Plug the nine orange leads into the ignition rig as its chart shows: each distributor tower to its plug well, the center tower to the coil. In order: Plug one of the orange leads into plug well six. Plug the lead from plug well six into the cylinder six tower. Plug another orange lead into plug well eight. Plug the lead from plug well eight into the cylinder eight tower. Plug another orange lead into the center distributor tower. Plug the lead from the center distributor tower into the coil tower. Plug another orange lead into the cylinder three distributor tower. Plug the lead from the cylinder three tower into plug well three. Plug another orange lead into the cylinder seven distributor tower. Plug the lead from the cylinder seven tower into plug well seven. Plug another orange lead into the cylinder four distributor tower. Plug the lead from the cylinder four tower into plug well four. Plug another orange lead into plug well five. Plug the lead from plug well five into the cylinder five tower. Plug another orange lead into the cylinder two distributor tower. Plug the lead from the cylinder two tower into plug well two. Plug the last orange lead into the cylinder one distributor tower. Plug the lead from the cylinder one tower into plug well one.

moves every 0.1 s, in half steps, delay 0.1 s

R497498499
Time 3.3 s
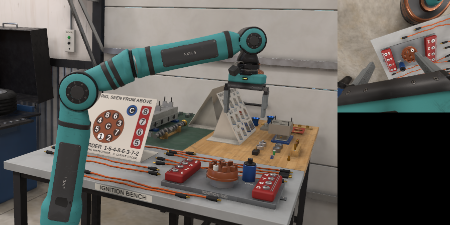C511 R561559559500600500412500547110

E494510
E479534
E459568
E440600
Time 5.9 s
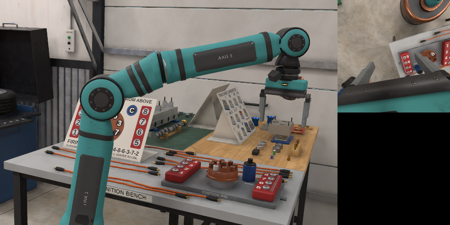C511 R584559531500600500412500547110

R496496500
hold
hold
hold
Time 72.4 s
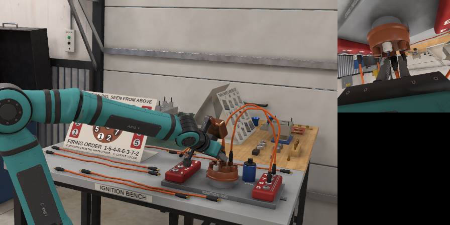C511 R552606595563554556434500575023

R482482487497502503500
R467470487493502508500
R454460489488504514500
R448456502483508522500
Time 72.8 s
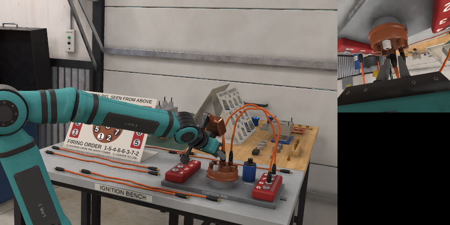C511 R549603594562557554434500575023

R445454518478512529507
R448458540473520535500
R454462558471528538500
R460468580472538542500
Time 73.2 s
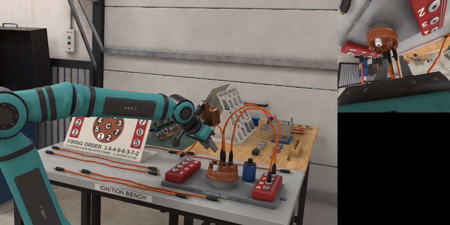C511 R540597598555573541441499581030

R462474596474548543500
R465478611479556543500
R464484622481562542500
R464488631487566540500
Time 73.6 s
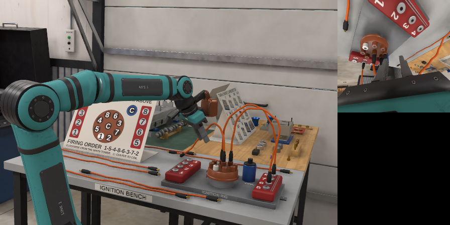C511 R535593614545588518464499593030

R465492638491570540500
R464496642495574538500
R463498644499576536500
R464504645501576536500
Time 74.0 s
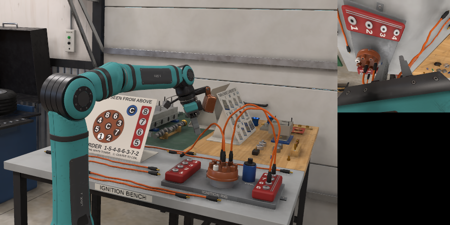C511 R530592635530595500502499600030

R463506647507578534500
R464514647508578533500
R464522648513578530500
R465538645514576529500
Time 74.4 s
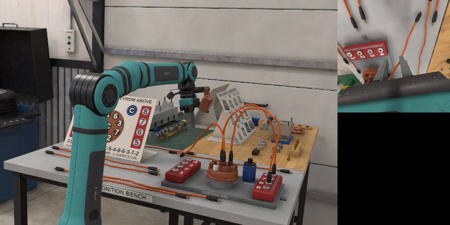C511 R525594657512599495542499591030

R468556640516574526500
R471570624515564521500
R475578605515554517500
R483570574511538512500
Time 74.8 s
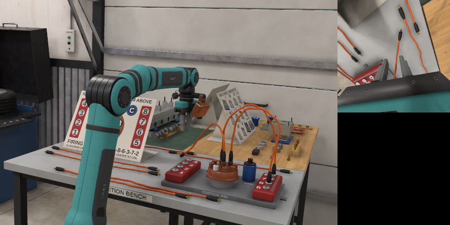C511 R520603676500600500571500570030

R489556548507526507500
R493536526
R495518512503506503500
hold
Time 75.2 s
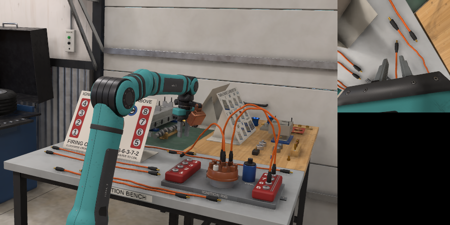C511 R519610683498600502579500562030

hold
hold
R500510503500506500494
R501522506500514500500
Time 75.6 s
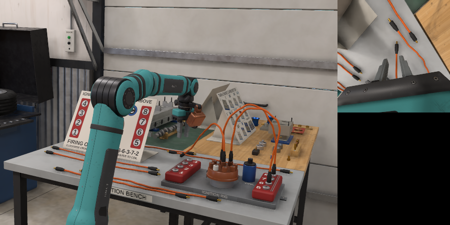C511 R519611683497600503579500561026

R500546513498528499500
R501566518497538498500
R501580520497540498500
R501586517498534499500
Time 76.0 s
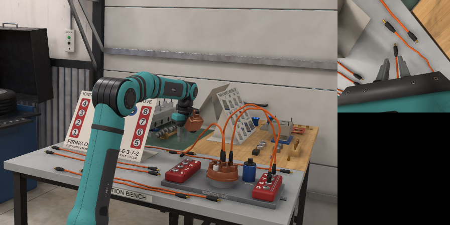C511 R519619686498600502588500548024

R501580512
R500568504501512498500
R499550502
R498534499
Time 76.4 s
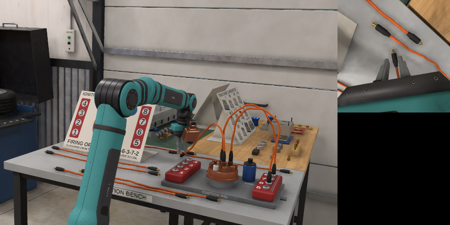C511 R520631687499600502592500539024

R499518497500500500500
R499508497500500500476
hold
hold
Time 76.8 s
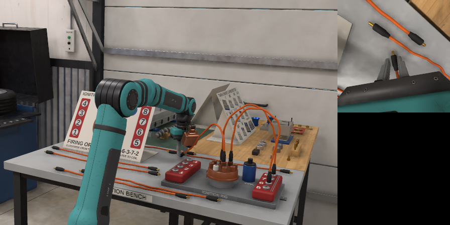C511 R519634687499600502592500539015

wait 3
R502486494498500499500
R506470490496498498500
R520446474493496497500
R535424454487494495500
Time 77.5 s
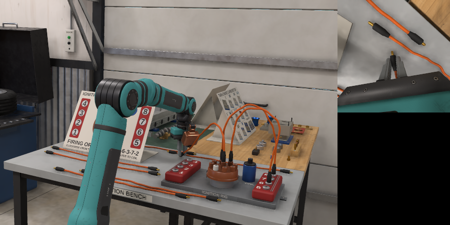C511 R520632686500600501592500539014

R553410427478492491500
R570404406467490486500
R584408386459488479500
R595416372454486476500
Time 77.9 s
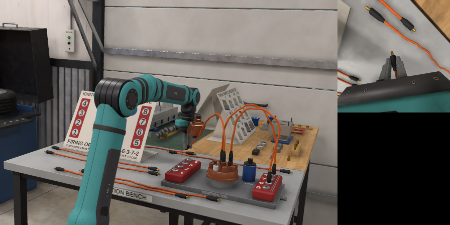C511 R528619676505599490590500543014

R602426365451484474500
R605434360447484471500
R608442358448482470500
R610450355449482469500
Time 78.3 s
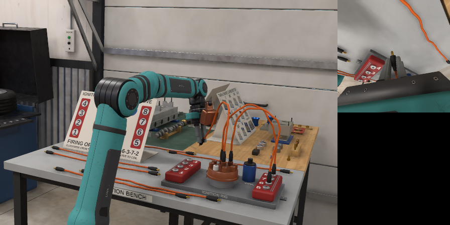C511 R543608656519592467586500550014

R611456354450482468500
R611462355452484467500
R611470355456484466500
R610478360458484466500
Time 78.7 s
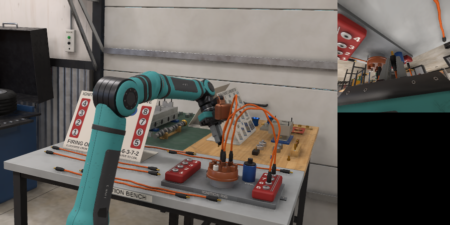C511 R560602634537577448582500558014

R602486369462484470500
R589494385468486473500
R570500410475488480500
R549504437481492485500
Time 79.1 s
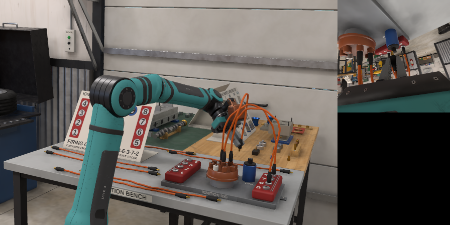C511 R576600615551560438577500564014

R526502462
hold
hold
hold
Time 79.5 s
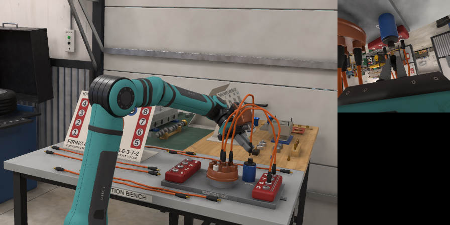C511 R581601609556553436575500566014

R498498499
hold
R498498499
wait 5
R498502499
R497508500
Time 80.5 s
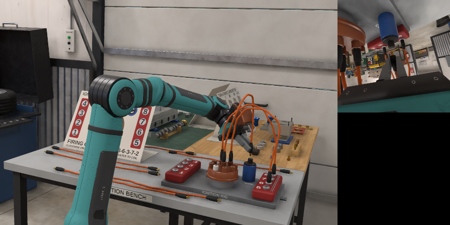C511 R581601609556553436575500566014

R497516500
R497522500
R498526499
R498526499
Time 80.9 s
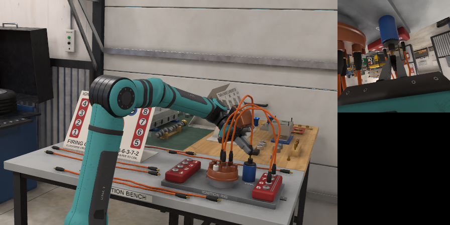C511 R581604609556553436575500566014

R496528499502500501500
R494522498
hold
hold
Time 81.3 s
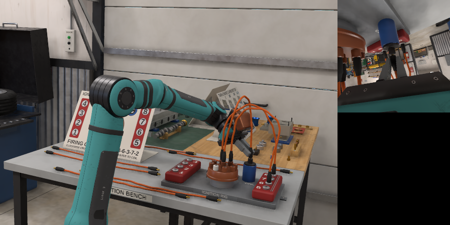C511 R581607609557552436575499566014

hold
hold
R499504499502500504507
R499500499502500504510
R499498499502502504508
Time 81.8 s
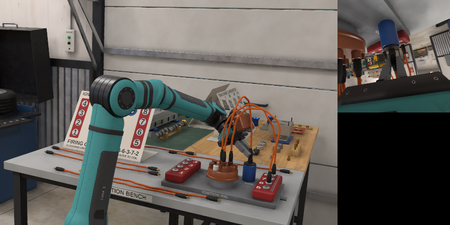C511 R581607609557552437575500566024

R499490499
R492486509501498501500
R484482521503494503500
R473472543508484507500
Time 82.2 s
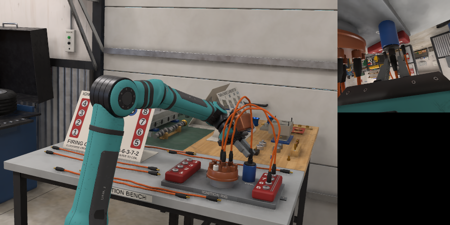C511 R581606610556554437574500567022

R464462564512474511500
R462458585519458518500
R461458599524444527507
R468464602527432532500
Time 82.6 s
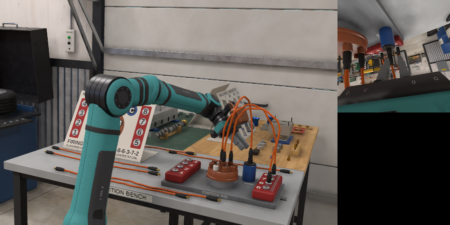C511 R576601621561563452562500579029

R473470598527426537500
R480478590523422540500
R486484582520420542500
R490488573516420541500
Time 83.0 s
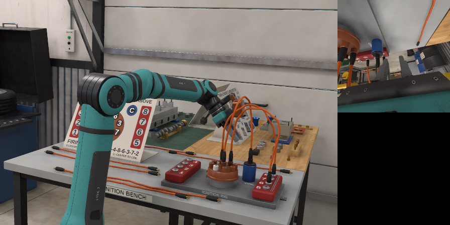C511 R572598636559579484527499596029

R495492564512422540500
R498496557507422539500
R502500550503422538500
R503502544499420538500
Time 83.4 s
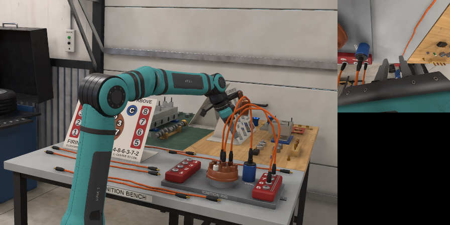C511 R572597645542591508487497599029

R505504539495420538500
R506506534491418537500
R507506530488416536500
R511508525484414534500
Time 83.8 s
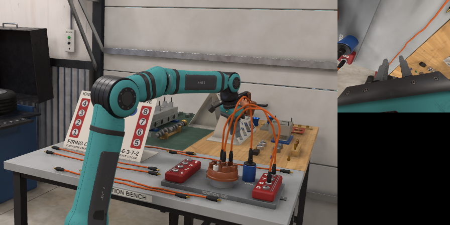C511 R573598651518597517448495585029

R516510519480414533500
R526514515477414530500
R534516511475414526500
R545520507472412523500
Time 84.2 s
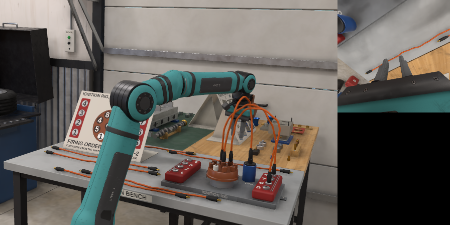C511 R576600654496600508417492555029

R553522504471412517500
R559524501469412514500
R562526500467412510500
R566526500467412506500
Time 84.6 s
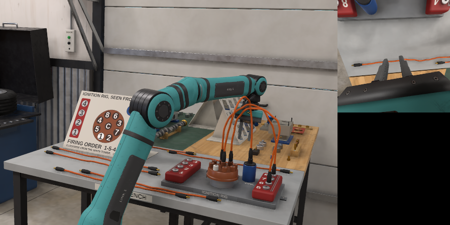C511 R585604654488599489401490513029

R571526501466412502500
R574526501466410497500
R578526503469410493500
R581528505470410489500
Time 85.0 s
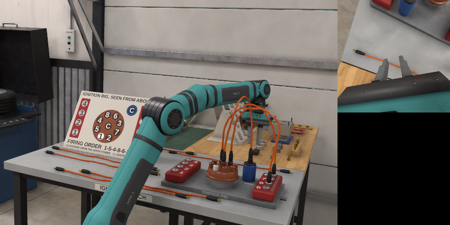C511 R597608654499595469406488468029

R585530505469410485500
R589532504471410482500
R590536506473410479500
R588536505479416478500
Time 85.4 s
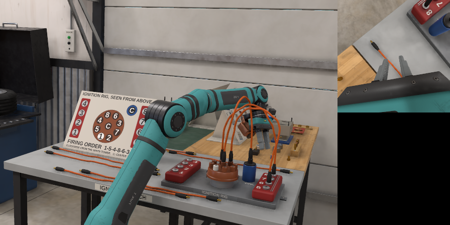C511 R610614655523589460429487431029

R579536505483424478500
R564532502488442482500
R546526500493458486500
hold
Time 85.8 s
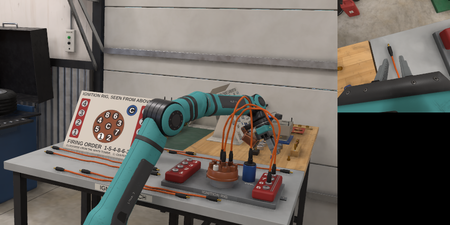C511 R621620656544582464456485412029

R512506501
R503498501501494497500
hold
R497498499
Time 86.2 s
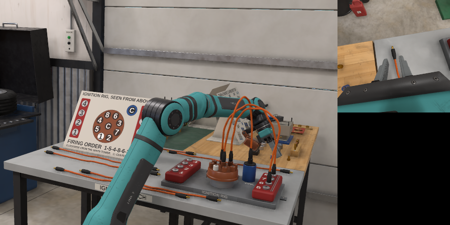C511 R623621656548581466460486409029

hold
R497500499500500500494
R505508496
R511520491
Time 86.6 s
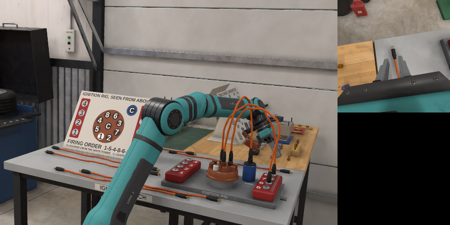C511 R623621656548581467461486409023

R523540483
R531556476
R535562474
R533558475
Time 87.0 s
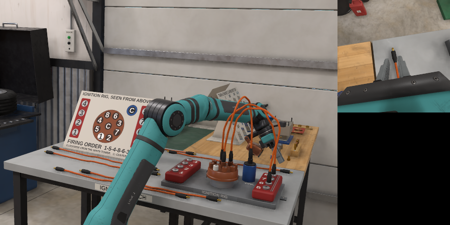C511 R628629653548581466460486409023

R524542481
R514528487
R508514492
hold
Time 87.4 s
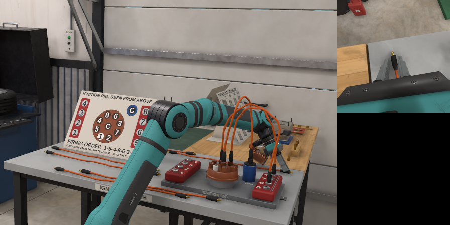C511 R631635651548581467460486409023

hold
R499500498500500500476
hold
hold
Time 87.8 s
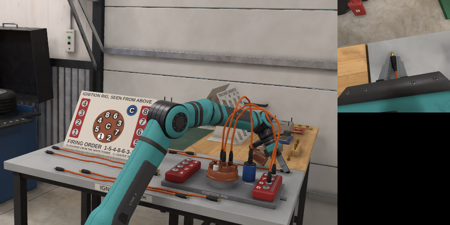C511 R631635651548581467461486409014

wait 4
R492488497
R481474495500502500500
R457452492503508501500
R430430489503514503500
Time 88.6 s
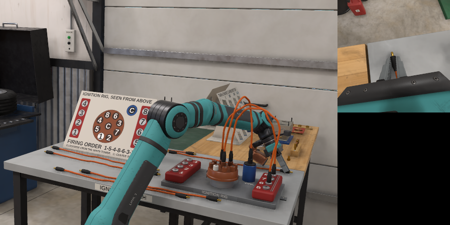C511 R630633650548581466460486409014

R398418482506520504500
R373412478507524506500
R352418471509530509500
R342424467510532510500
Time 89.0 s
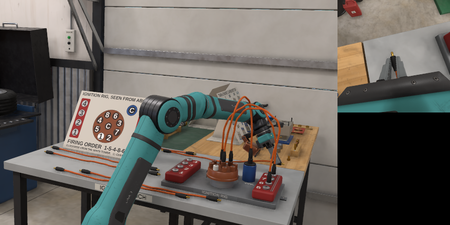C511 R615622648543583465452488413014

R334434465513536514500
R330442461514536515500
R328450457516538516500
R327456452518538517500
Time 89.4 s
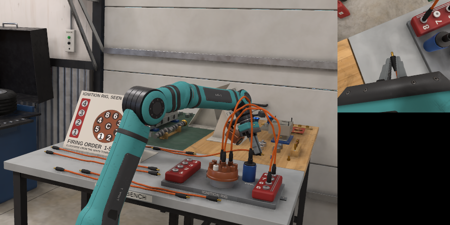C511 R591612643531588464438490423014

R326462448520540517500
R328466444523540519500
R330470439527542521500
R332474433530542521500
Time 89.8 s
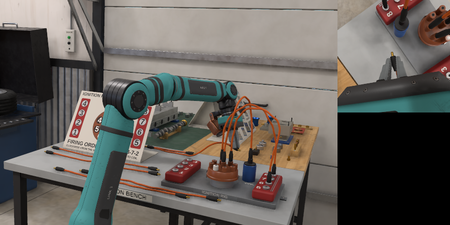C511 R565607635517593468424492436014

R338476424534542522500
R347478414538540522500
R364478400545540522500
R381480390551538523500
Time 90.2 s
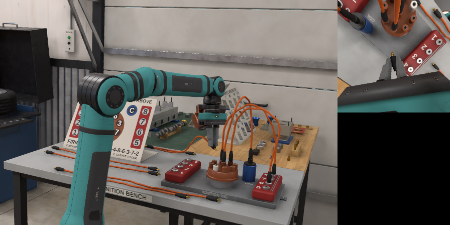C511 R541604624501599483413493452014

R409480376557536521500
R435480369560534519500
R468482372558528517500
R493484380557524514500
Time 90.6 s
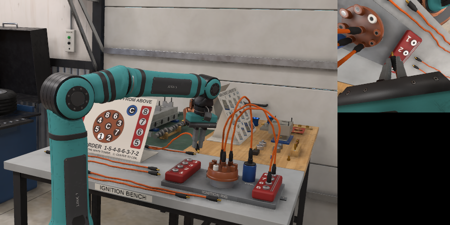C511 R528601605490599513406495468014

R517486390553518513500
R538486399553514510500
R554486407554512508500
R579490425556510508500
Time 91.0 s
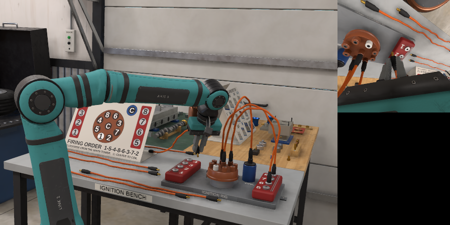C511 R530599588486589542403496476014

R602492447560510508500
R622498485557508509500
R632504523554506508500
R623514555544504505500
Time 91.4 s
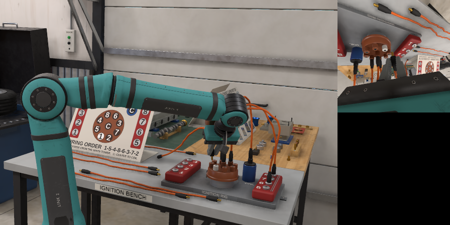C511 R545598581484572568402498479014

R605520573534502503500
R577522571522502500500
R549520559515500499500
R527512540
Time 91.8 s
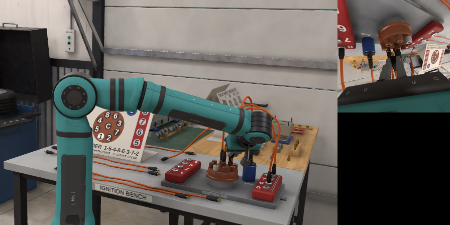C511 R562601591484559579402499480014

hold
hold
hold
hold
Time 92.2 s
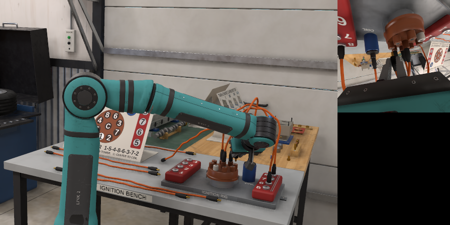C511 R564603595484557581402501480014

hold
hold
R496498499
hold
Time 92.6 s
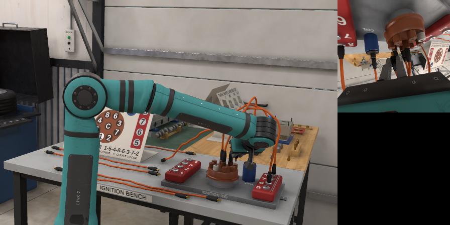C511 R564603595484557581402500480014

hold
hold
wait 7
R496502499
R496508499
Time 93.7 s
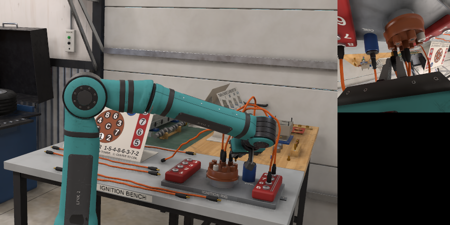C511 R564603595484557581402500480014

R496516501
R498522502
R498524500
R498526500
